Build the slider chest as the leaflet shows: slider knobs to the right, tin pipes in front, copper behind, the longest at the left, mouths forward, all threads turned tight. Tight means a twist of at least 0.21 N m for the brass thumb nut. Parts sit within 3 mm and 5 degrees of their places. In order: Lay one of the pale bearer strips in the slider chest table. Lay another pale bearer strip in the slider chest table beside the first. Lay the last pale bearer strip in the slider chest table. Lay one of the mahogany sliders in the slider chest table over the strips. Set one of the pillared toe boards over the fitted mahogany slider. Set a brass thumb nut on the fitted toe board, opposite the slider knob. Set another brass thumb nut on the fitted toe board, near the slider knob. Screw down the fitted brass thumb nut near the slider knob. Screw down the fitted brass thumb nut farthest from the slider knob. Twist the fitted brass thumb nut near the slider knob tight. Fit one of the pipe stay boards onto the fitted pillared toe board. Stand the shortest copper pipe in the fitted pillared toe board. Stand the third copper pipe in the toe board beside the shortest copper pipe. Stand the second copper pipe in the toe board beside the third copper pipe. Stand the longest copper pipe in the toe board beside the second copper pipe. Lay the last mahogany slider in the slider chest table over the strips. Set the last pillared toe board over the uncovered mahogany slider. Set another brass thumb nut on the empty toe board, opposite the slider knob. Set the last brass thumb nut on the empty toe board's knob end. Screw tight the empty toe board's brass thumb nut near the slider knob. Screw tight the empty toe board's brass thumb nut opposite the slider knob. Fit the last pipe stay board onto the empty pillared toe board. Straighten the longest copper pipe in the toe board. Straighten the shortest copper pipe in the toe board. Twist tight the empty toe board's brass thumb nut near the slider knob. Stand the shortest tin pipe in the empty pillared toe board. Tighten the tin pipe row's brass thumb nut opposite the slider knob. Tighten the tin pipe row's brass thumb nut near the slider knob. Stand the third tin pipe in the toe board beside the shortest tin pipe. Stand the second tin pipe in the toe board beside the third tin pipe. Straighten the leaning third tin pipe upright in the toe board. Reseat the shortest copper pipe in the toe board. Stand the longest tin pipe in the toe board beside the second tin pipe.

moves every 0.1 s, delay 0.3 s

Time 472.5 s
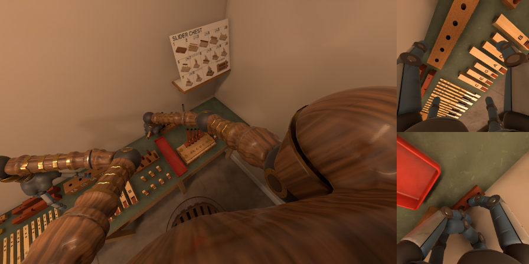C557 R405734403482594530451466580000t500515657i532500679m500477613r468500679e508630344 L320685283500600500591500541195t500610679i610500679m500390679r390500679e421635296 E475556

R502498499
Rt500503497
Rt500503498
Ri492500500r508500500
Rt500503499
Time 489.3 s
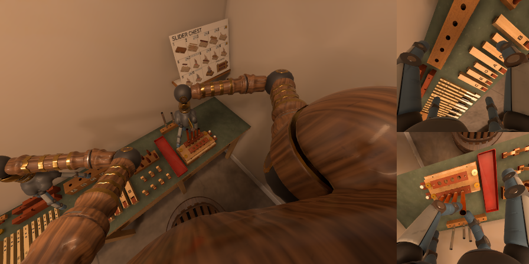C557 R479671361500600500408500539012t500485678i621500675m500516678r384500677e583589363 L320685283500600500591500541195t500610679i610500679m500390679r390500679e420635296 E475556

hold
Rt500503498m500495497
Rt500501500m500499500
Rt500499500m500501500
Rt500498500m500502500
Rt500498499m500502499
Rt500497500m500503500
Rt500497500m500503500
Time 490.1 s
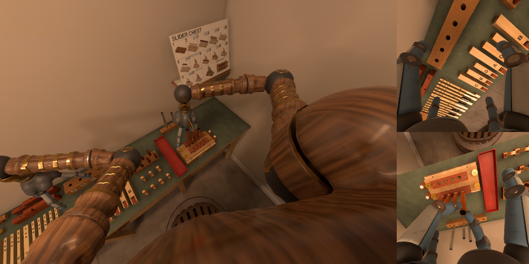C557 R479672361500600500408500539015t500484679i621500675m500518679r384500677e582589363 L320685283500600500591500541195t500610679i610500679m500390679r390500679e420635296 E475556

Rt500496501i512500493r486500493
Ri518500488m500502500r483500491
Rt500498500i519500487r479500488
Ri514500489m500501501r482500488
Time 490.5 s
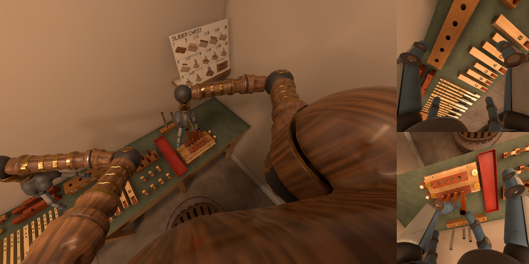C557 R479672361500600500408500539021t500480678i621500675m500521678r384500677e582590363 L320685283500600500591500541195t500610679i610500679m500390679r390500679e420635296 E475556

Rt500499500i509500493r487500490
Ri505500495r492500493
Ri503500497
hold
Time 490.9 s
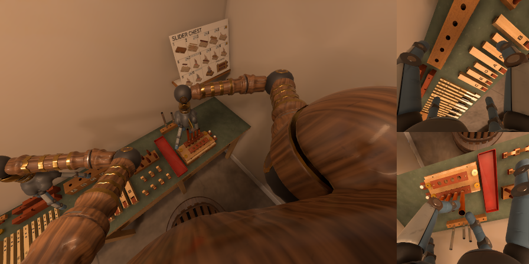C557 R479672361500600500408500539025t500478679i641500661m500523679r360500663e583590363 L320685283500600500591500541195t500610679i610500679m500390679r390500679e420635296 E475556

hold
R500493500
R499487500e497491503
R500481500e499488503
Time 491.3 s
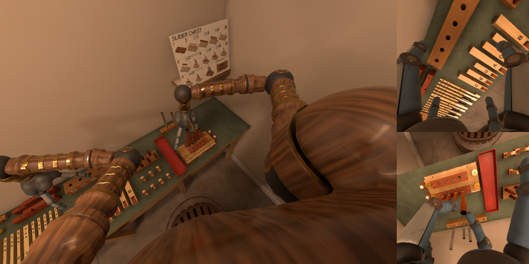C557 R479672361500600500408500539025t500477679i645500658m500523679r355500658e583590363 L320685283500600500591500541195t500610679i610500679m500390679r390500679e420635296 E475556

R503479502500501500500e502488502
R512489510500503500500
R521503519500506500500
R527516522500508500500
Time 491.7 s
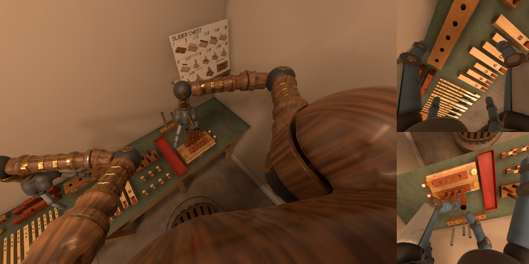C557 R479666362500600500408500539025t500477679i645500658m500523679r354500658e583586363 L320685283500600500591500541195t500610679i610500679m500390679r390500679e420635296 E475556

R529524520500508500500
R528528517500507500500e519511488
R523529513501506500500
R514526508501504500500
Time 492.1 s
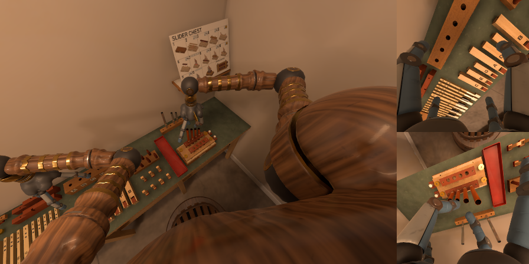C557 R488668370500600500412500548025t500477679i645500658m500523679r354500658e590586360 L320684283500600500591500541195t500610679i610500679m500390679r390500679e420635296 E475556

R505522502
R501513499
hold
hold
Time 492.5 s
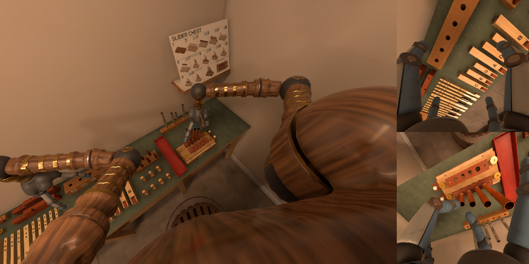C557 R496681375500600500416500554025t500477679i645500658m500523679r354500658e597592355 L320685283500600500591500541195t500610679i610500679m500390679r390500679e420635296 E475556

hold
hold
R500505499
R500511499
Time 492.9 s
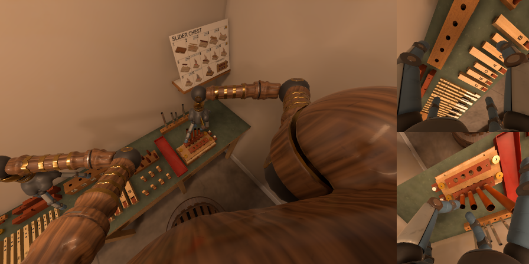C557 R497683375500600500416500554025t500477679i645500658m500523679r354500658e598594355 L320685283500600500591500541195t500610679i610500679m500390679r390500679e420635296 E475556

R500513499
R500512499
R500507499
hold
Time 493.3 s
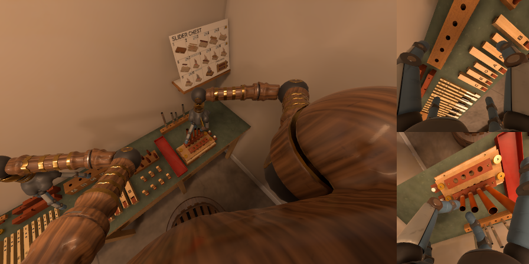C557 R497687375500600500416500554025t500477679i645500658m500523679r354500658e597595354 L320685283500600500591500541195t500610679i610500679m500390679r390500679e420635296 E475556

hold
Rt500503500m500497500
Rt500505500m500494500
Rt500505500
Rt500505500m500494499
Rt500505500m500494499
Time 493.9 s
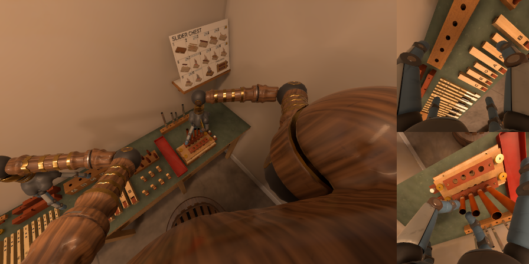C557 R497689375500600500416500554025t500478679i645500658m500522679r354500658e597597354 L320685283500600500591500541195t500610679i610500679m500390679r390500679e420635296 E475556

Rt500501499m500498499
Rt500503498i499500501m500494497r502500501
Rt500506496i495500505m500489494r507500506
Rt500508495i492500506m500488493r508500506
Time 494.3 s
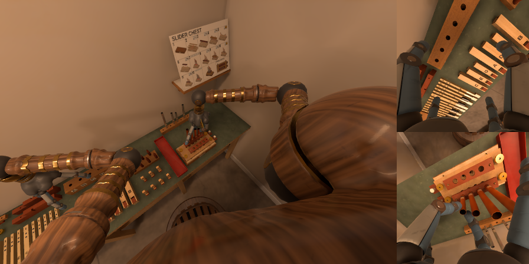C557 R497689375500600500416500554014t500483679i645500658m500517680r354500658e597597354 L320685283500600500591500541195t500610679i610500679m500390679r390500679e420635296 E475556

Ri492500506r508500506
Rt500508496i492500506m501488494r508500506
Ri492500505r508500505
Ri492500505r508500505
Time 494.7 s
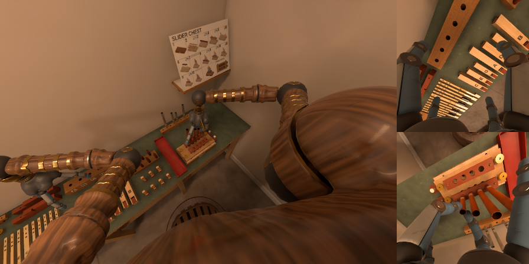C557 R497689375500600500416500554012t500484679i642500661m500515679r360500662e597597354 L320685283500600500591500541195t500610679i610500679m500390679r390500679e420635296 E475556

Ri492500505r508500505
R500499498500496500500i492500505r508500505
R500498498501491500500i492500505r508500504e497493504
R500499498501490500500i491500505r508500504
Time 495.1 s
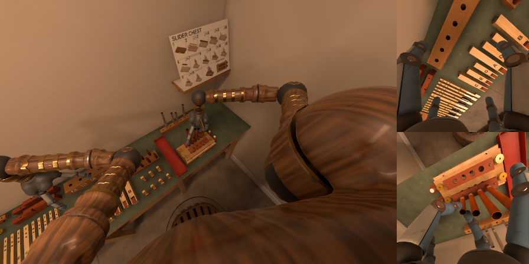C557 R497689375500600500416500554012t500484679i631500668m500515679r369500669e597597354 L320685283500600500591500541195t500610679i610500679m500390679r390500679e420635296 E475556

R499499498500491500500i491500504r507500504
R499500498500495500500
R500500499
R500500499r503500501
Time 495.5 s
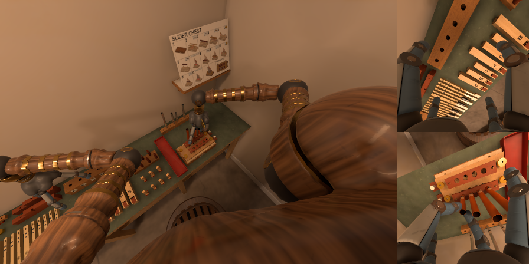C557 R497689375500600501411499545012t500484679i622500674m500515679r379500674e597595354 L320685283500600500591500541195t500610679i610500679m500390679r390500679e420635296 E475556

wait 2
Rt500504498m500494497r499500500
Rt500499500m500499500
Rm500501500
Rt500498500m500502500
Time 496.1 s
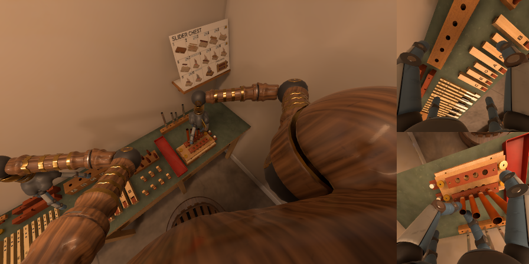C557 R497689375500600501409499541014t500482679i616500676m500516679r384500677e597595355 L320685283500600500591500541195t500610679i610500679m500390679r390500679e420635296 E475556

Rt500498500m500503500
Rt500497500i502500499m500504500r498500499
Rt500496500i513500494m500506500r487500493
Ri517500491r481500489
Ri520500488m500503500r481500488
Ri517500488r484500489
Ri513500491r488500491
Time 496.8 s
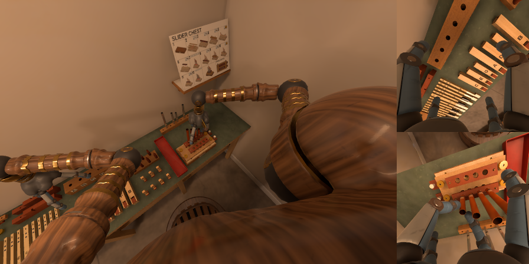C557 R497690375500600501409499541023t500478679i623500674m500521679r377500674e597595355 L320685283500600500591500541195t500610679i610500679m500390679r390500679e420635296 E475556

Ri508500493r492500493
Ri504500496r496500496
hold
Ri502500499r498500499
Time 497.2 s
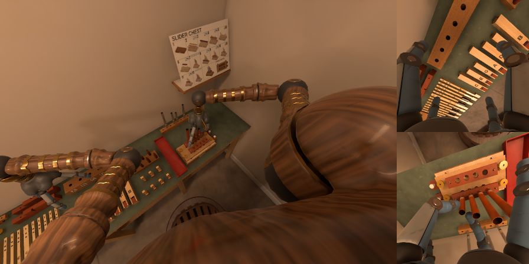C557 R497690375500600501409499541026t500477679i641500661m500523679r359500662e597595355 L320685283500600500591500541195t500610679i610500679m500390679r390500679e420635296 E475556

R500494499t500496500m500504500
R500486499
R501478499
R502474499
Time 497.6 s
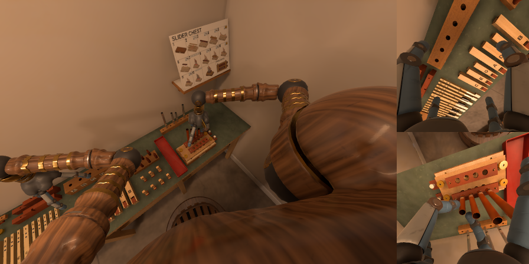C557 R497689375500600501409500541026t500477679i646500657m500523679r354500657e597595355 L320685283500600500591500541195t500610679i610500679m500390679r390500679e420635296 E475556

R510481503497500501500
R523498508494499502500e517497491
R532515510492499503500e522505485
R535526507491499504500e521514482
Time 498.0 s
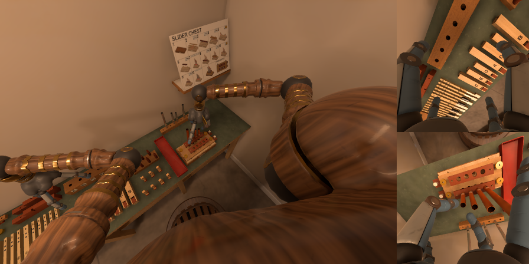C557 R498680375499600500409499541033t500473679i646500658m500526679r354500658e598591355 L320685283500600500591500541195t500610679i610500679m500390679r390500679e420635296 E475556

R532534502490499504500e517520482
R529538498491499504500e511523484
R526539496492498503500e507523486
R523539494492498503500e502524488
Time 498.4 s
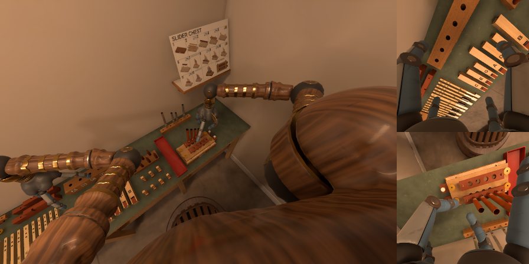C557 R511688378494599488408500540034t500473679i646500658m500527679r354500658e607593348 L320685283500600500591500541195t500610679i610500679m500390679r390500679e420635296 E475556

R515536493494499502500e498522491
R505529494497500501500e494516497
R498523495e491514500
R495519496e491512501
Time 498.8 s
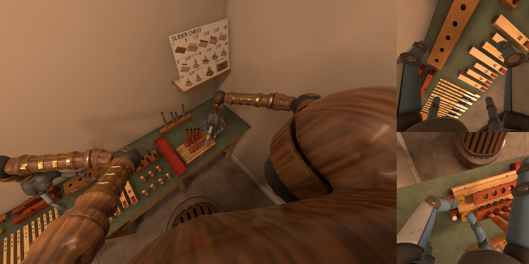C557 R521703377490596475407500537034t500473679i646500658m500527679r354500658e612603341 L319685283500600500591500541195t500610679i610500679m500390679r390500679e420635296 E475556

R496516496
R498513497
R499509498
hold
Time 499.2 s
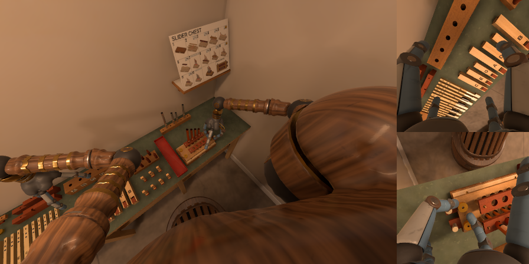C557 R521716375489595472407500537034t500473679i646500658m500527679r354500658e610609340 L319685283500600500591500541195t500610679i610500679m500390679r390500679e420635296 E475556

hold
hold
Rt500505500m500495500
hold
Rt500506500m500495500
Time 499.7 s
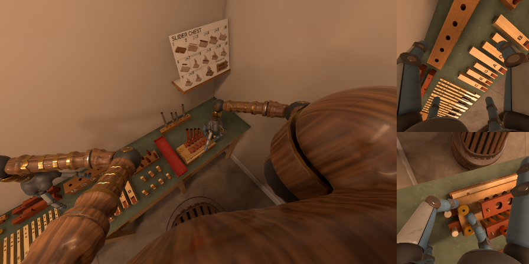C557 R521719374489596473407500537033t500473679i646500658m500526679r354500658e609611339 L320685283500600500591500541195t500610679i610500679m500390679r390500679e420635296 E475556

Rt500506500m500494500
Rt500506499m500499499
R499500498t500506497m500491496
Rt500517489i497500503m500474484r504500503
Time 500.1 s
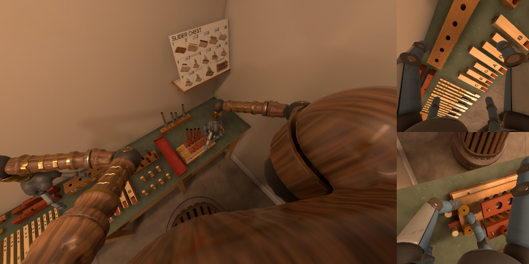C557 R521719374489596473407500537025t500478679i646500658m500523679r354500658e609611339 L319685283500600500591500541195t500610679i610500679m500390679r390500679e420635297 E475556

Rt500527481i493500506m500459471r507500506
Rt500528480i490500508m500459469r508500506
Rt500523486i492500507m499466477r508500506
Rt500525483i492500506m499463473r508500506
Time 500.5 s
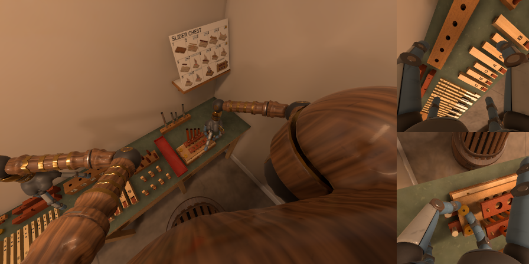C557 R521719374489596473407500537020t500481678i644500659m500521679r356500660e608611339 L319685283500600500591500541195t500610679i610500679m500390679r390500679e420635296 E475556

Rt500528481i492500506m499459469r508500505
Rt500529479i492500505m499457466r508500505
R498499498500502500500r508500505
R495499497500506500500i498500501r508500505
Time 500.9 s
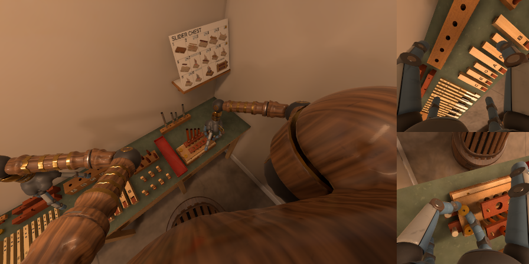C557 R521719374489596473407500537019t500482678i634500667m501520678r366500667e608611339 L319685283500600500591500541195t500610679i610500679m500390679r390500679e420635296 E475556

R494499496500507500500i495500502m499458467r508500505
Ri494500503r509500504
hold
Ri494500503r505500502
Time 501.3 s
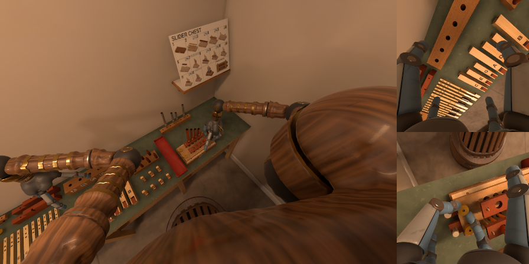C557 R520719374488596473409500542019t500481678i628500672m501520678r375500673e609612339 L319684283500600500591500541195t500610679i610500679m500390679r390500679e420635296 E475556

hold
R494498496500503501500
R494498495500506501500i496500501m497459468
R494499495500506501500
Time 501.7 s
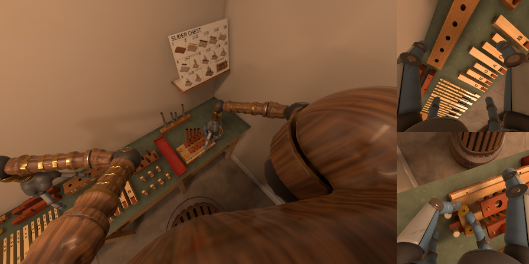C557 R520719374488596474410501543019t500481678i620500675m501520678r383500676e609612338 L319685283500600500591500541195t500610679i610500679m500390679r390500679e419635296 E475556

hold
R494498495500502501500
hold
hold
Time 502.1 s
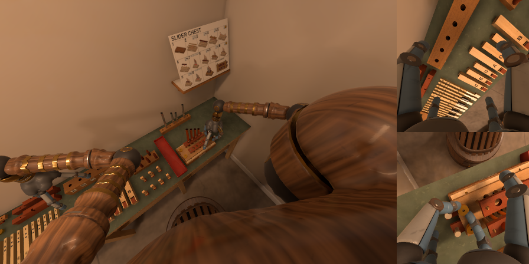C557 R520719374487596475412501548019t500481678i615500677m502519678r384500677e609613337 L319684283500600500591500541195t500610679i610500679m500390679r390500679e419635296 E475556

R495498496t500516491m498477486
R497498496t500501500m500499500
R498498497t500499500m500501500
R499497498t500499500m500501500
R500494499498502502500t500499499m500501499
R501492500495504503500t500499499i502500499m500503500r498500499
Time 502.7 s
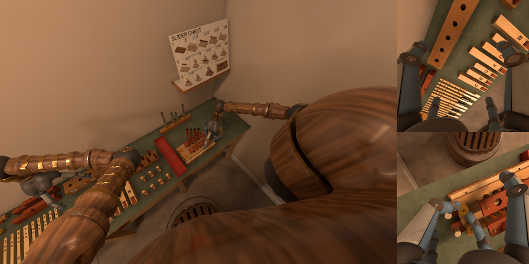C557 R520719374487596475413501548021t500480678i615500677m501520678r384500677e610613337 L319685283500600500591500541195t500610679i610500679m500390679r390500679e419635296 E475556

R501495501492507505500t500498499m500504500
R502500501490508506500i509500496r492500496
R502505500492506505500t500498500i518500490m499503500r484500491e496509497
R501508499496503503500t500498500i518500490r483500490
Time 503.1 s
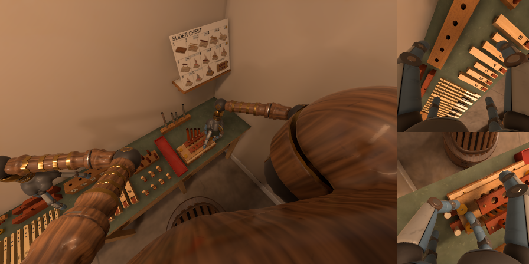C557 R521718374484595473414500550025t500477679i615500677m501521678r384500677e611613336 L320685283500600500591500541195t500610679i610500679m500390679r390500679e420635297 E475556

Ri516500490r484500489
Ri512500492r487500491
Rt500499501i510500493r491500493
Ri506500495r494500495
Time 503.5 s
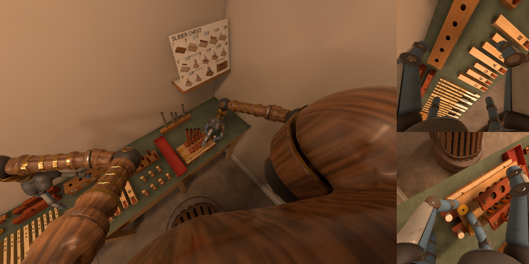C557 R521719374474589464419500558031t500475678i627500671m501525678r373500671e610617334 L319685283500600500591500541195t500610679i610500679m500390679r390500679e420635296 E475556

Ri503500497r496500497
Rt500504500m500496500r496500497
Rt500505500
Rt500505500
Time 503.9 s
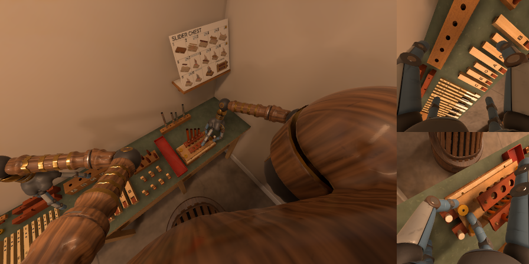C557 R521719374474589463419500558033t500473679i643500660m500526678r358500660e611617334 L319685283500600500591500541195t500610679i610500679m500390679r390500679e420635296 E475556

Rt500505500i504500496m500496500
R499500499t500503499m500497499r499500499
Rt500514492i501500499m500479488r501500501
Rt500525483i498500502m500464475r505500504
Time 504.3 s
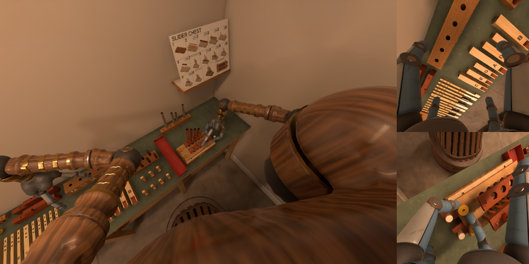C557 R521719374474589463419500558026t500477679i642500661m500523679r355500659e611617334 L319685283500600500591500541195t500610679i610500679m500390679r390500679e420635296 E475556

Rt500529480i494500504m500459469r509500507
Ri493500505m500461471r509500507
Rt500528481i493500505m502462471r508500506
Ri492500505m504464472r508500505
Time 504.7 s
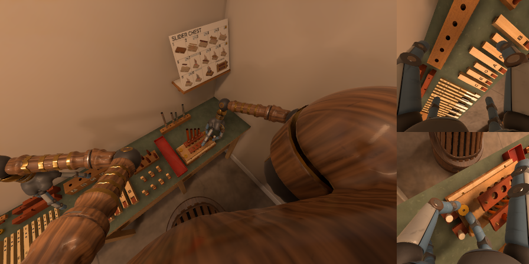C557 R521720375474589463419500558020t500480678i639500663m500520677r359500662e610617334 L319685283500600500591500541195t500610679i610500679m500390679r390500679e420635296 E475556

Ri492500505r508500505
Ri492500505r508500505
R496498496i492500505m505464472r508500505
R494498495499502500500i493500504r507500504
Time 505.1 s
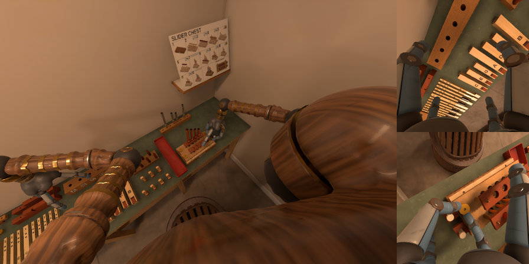C557 R521720375474589464419500558016t500482677i630500670m497517676r369500669e610617334 L319685283500600500591500541195t500610679i610500679m500390679r390500679e420635296 E475556

R492498495
R492498495500501501500
Rm506465473r503500501
hold
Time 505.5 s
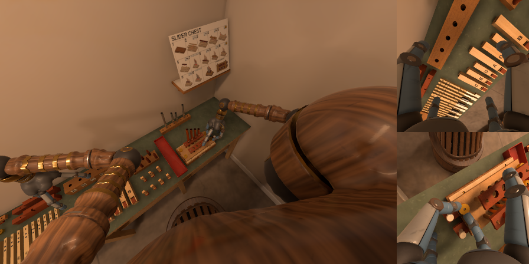C557 R521720375474589464420501560016t500482677i621500675m497517676r378500675e610617334 L319685283500600500591500541195t500610679i610500679m500390679r390500679e419635296 E475556

hold
R494498495499506501500t500527481i498500500m503464472r503500501
R494498495499511501500
R494498495500509501500
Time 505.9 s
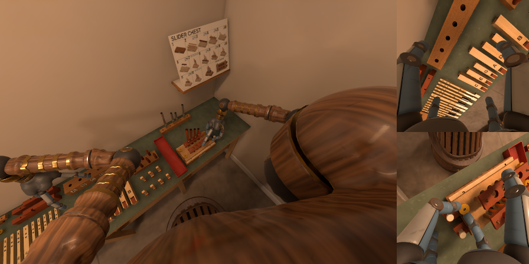C557 R521720375474590464420500560016t500482677i620500676m497517676r382500676e610617333 L319685283500600500591500541195t500610679i610500679m500390679r390500679e419635296 E475556

Ri497500501
hold
hold
R493499495500506501500
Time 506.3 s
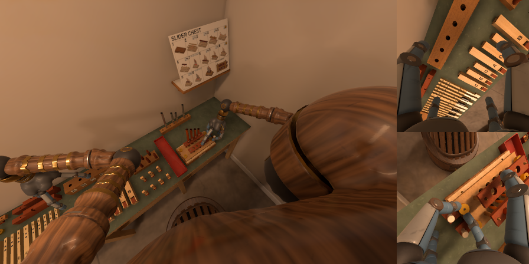C557 R521720375470589467426500567016t500481677i618500676m497517676r384500677e612618331 L319685283500600500591500541195t500610679i610500679m500390679r390500679e419635296 E475556

R494499495500511501500
R494498495500513501500
R494498496499513501500
R493498496499508501500
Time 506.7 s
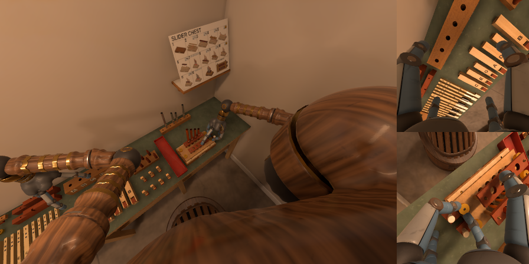C557 R521720375468590469430500572016t500481677i615500677m497517676r384500677e613619329 L319685283500600500591500541195t500610679i610500679m500390679r390500679e419635296 E475556

R492498496500503501500
Re498500503
hold
hold
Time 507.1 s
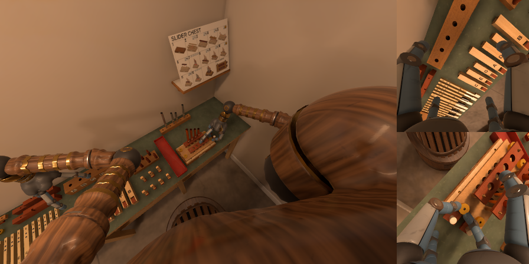C557 R521720375465589473440501580016t500481677i615500677m497517676r384500677e616621325 L319685283500600500591500541195t500610679i610500679m500390679r390500679e419635296 E475556

R493498496500505501500
R493499496500509501500
R493498496500511501500
R493498496500511501500
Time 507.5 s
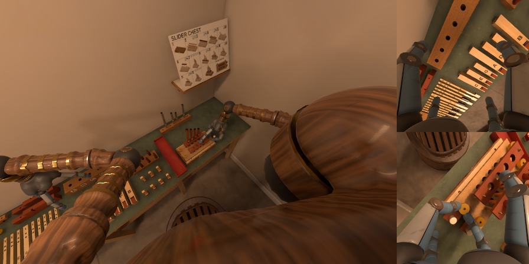C557 R521719375464590473441501581016t500481677i615500677m497517675r384500677e616620325 L319684283500600500591500541195t500610679i610500679m500390679r390500679e419635296 E475556

R492498497500511501500
R492498497500510501500
R492498497500507502500
hold
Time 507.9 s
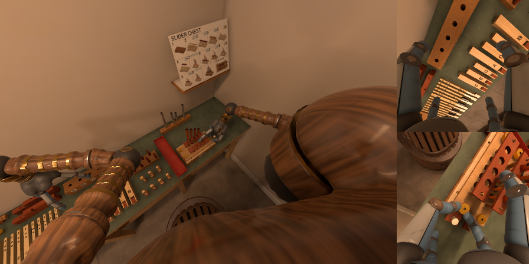C557 R521719375461590479453501588016t500481677i615500677m498517676r384500677e619621321 L319684283500600500591500541195t500610679i610500679m500390679r390500679e419635296 E475556

hold
R493498497t500521487m501472480
R495498497t500507496m500490494
R496497497t500499500m500501500
